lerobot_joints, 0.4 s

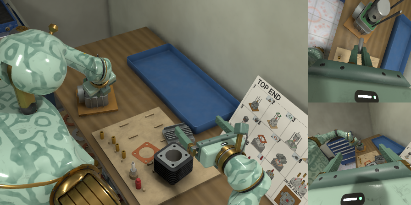R joints 25 51 5 122 -76 73 -57, 423 -200 389, 24 97 -7, 97 -24 -9, 110. L joints 93 56 -96 125 104 -130 25, 450 323 169, 26 45 -85, 96 -5 26, 12. Torso joints 310. Base. Camera -153 -722 1109, 49 60 -64, 77 -64 -1
{"right_j1.pos": 25.5, "right_j2.pos": 50.9, "right_j3.pos": 5.4, "right_j4.pos": 122.1, "right_j5.pos": -76.4, "right_j6.pos": 72.9, "right_j7.pos": -56.6, "right_grip.pos": 100, "left_j1.pos": 92.5, "left_j2.pos": 56.2, "left_j3.pos": -96.0, "left_j4.pos": 124.5, "left_j5.pos": 103.6, "left_j6.pos": -129.5, "left_j7.pos": 24.9, "left_grip.pos": 11, "t1.pos": 310.0, "forward.pos": 0.0, "left.pos": 0.0, "turn_left.pos": 0.0}

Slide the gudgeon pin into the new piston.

{"right_j1.pos": 25.5, "right_j2.pos": 50.9, "right_j3.pos": 5.4, "right_j4.pos": 122.2, "right_j5.pos": -76.4, "right_j6.pos": 72.9, "right_j7.pos": -56.5, "right_grip.pos": 100, "left_j1.pos": 86.6, "left_j2.pos": 59.2, "left_j3.pos": -97.6, "left_j4.pos": 120.5, "left_j5.pos": 88.6, "left_j6.pos": -131.8, "left_j7.pos": -6.0, "left_grip.pos": 6, "t1.pos": 310.0, "forward.pos": -0.2, "left.pos": -0.1, "turn_left.pos": 0.0}
